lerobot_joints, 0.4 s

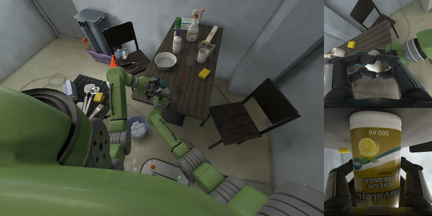R joints -53 8 25 45 92 54 163, 584 172 83, 94 8 -34, -8 100 0, 58, tips 18 -41 147, 18 33 147, -18 26 147, -18 -30 147. L joints 25 -18 53 76 98 -128 19, 507 178 194, 34 -70 -63, -84 8 -54, 0, tips 0 0 147, 18 -11 108, -18 -11 108, -18 11 109. Torso joints 706. Camera 95 22 795, 46 15 -88, 32 -95 0
{"right_j1.pos": -52.6, "right_j2.pos": 8.5, "right_j3.pos": 25.0, "right_j4.pos": 45.0, "right_j5.pos": 91.7, "right_j6.pos": 54.3, "right_j7.pos": 163.2, "right_grip.pos": 46, "right_thumb_x.pos": 18.4, "right_thumb_y.pos": -41.1, "right_thumb_z.pos": 146.7, "right_index_x.pos": 18.4, "right_index_y.pos": 33.2, "right_index_z.pos": 146.9, "right_middle_x.pos": -18.4, "right_middle_y.pos": 26.4, "right_middle_z.pos": 147.0, "right_ring_x.pos": -18.4, "right_ring_y.pos": -29.6, "right_ring_z.pos": 146.9, "left_j1.pos": 24.5, "left_j2.pos": -17.6, "left_j3.pos": 52.8, "left_j4.pos": 76.2, "left_j5.pos": 98.4, "left_j6.pos": -127.7, "left_j7.pos": 19.1, "left_grip.pos": 0, "left_thumb_x.pos": -0.3, "left_thumb_y.pos": 0.0, "left_thumb_z.pos": 146.9, "left_index_x.pos": 18.4, "left_index_y.pos": -11.3, "left_index_z.pos": 108.3, "left_middle_x.pos": -18.4, "left_middle_y.pos": -11.1, "left_middle_z.pos": 108.1, "left_ring_x.pos": -18.4, "left_ring_y.pos": 11.3, "left_ring_z.pos": 108.5, "t1.pos": 706.1}

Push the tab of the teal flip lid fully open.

{"right_j1.pos": -52.6, "right_j2.pos": 8.5, "right_j3.pos": 24.9, "right_j4.pos": 44.9, "right_j5.pos": 91.7, "right_j6.pos": 54.4, "right_j7.pos": 163.2, "right_grip.pos": 0, "right_thumb_x.pos": 18.4, "right_thumb_y.pos": -5.3, "right_thumb_z.pos": 136.5, "right_index_x.pos": 18.4, "right_index_y.pos": -13.8, "right_index_z.pos": 125.5, "right_middle_x.pos": -18.4, "right_middle_y.pos": -16.9, "right_middle_z.pos": 124.2, "right_ring_x.pos": -18.4, "right_ring_y.pos": 16.1, "right_ring_z.pos": 125.0, "left_j1.pos": 24.0, "left_j2.pos": -16.2, "left_j3.pos": 52.4, "left_j4.pos": 75.2, "left_j5.pos": 97.8, "left_j6.pos": -127.0, "left_j7.pos": 19.0, "left_grip.pos": 0, "left_thumb_x.pos": -0.2, "left_thumb_y.pos": -0.2, "left_thumb_z.pos": 146.9, "left_index_x.pos": 18.4, "left_index_y.pos": -11.5, "left_index_z.pos": 108.6, "left_middle_x.pos": -18.4, "left_middle_y.pos": -10.8, "left_middle_z.pos": 108.4, "left_ring_x.pos": -18.4, "left_ring_y.pos": 10.8, "left_ring_z.pos": 108.0, "t1.pos": 706.1}
